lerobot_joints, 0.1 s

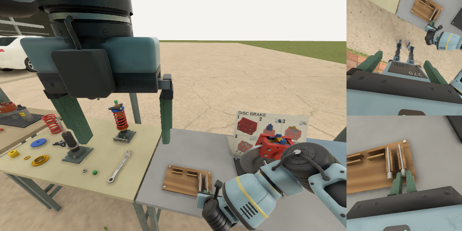R joints 96 20 -139 107 -164 73 138, 462 -169 30, 69 -13 -71, -18 -98 -1, 12. L joints 151 26 -86 108 -44 98 -93, 290 71 562, 0 0 -100, 0 -100 0, 110. Torso joints 481. Base. Camera 150 0 684, 84 0 -54, 0 -100 0
{"right_j1.pos": 96.2, "right_j2.pos": 20.4, "right_j3.pos": -138.9, "right_j4.pos": 106.8, "right_j5.pos": -164.4, "right_j6.pos": 73.2, "right_j7.pos": 137.9, "right_grip.pos": 10, "left_j1.pos": 150.8, "left_j2.pos": 25.9, "left_j3.pos": -85.9, "left_j4.pos": 107.8, "left_j5.pos": -43.9, "left_j6.pos": 98.4, "left_j7.pos": -93.0, "left_grip.pos": 100, "t1.pos": 480.7, "forward.pos": 0.0, "left.pos": 0.0, "turn_left.pos": 0.0}

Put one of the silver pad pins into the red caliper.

{"right_j1.pos": 96.7, "right_j2.pos": 22.5, "right_j3.pos": -136.7, "right_j4.pos": 109.2, "right_j5.pos": -164.1, "right_j6.pos": 74.5, "right_j7.pos": 135.4, "right_grip.pos": 0, "left_j1.pos": 150.9, "left_j2.pos": 25.9, "left_j3.pos": -85.9, "left_j4.pos": 107.8, "left_j5.pos": -43.9, "left_j6.pos": 98.4, "left_j7.pos": -92.9, "left_grip.pos": 100, "t1.pos": 480.7, "forward.pos": 0.0, "left.pos": 0.0, "turn_left.pos": 0.0}
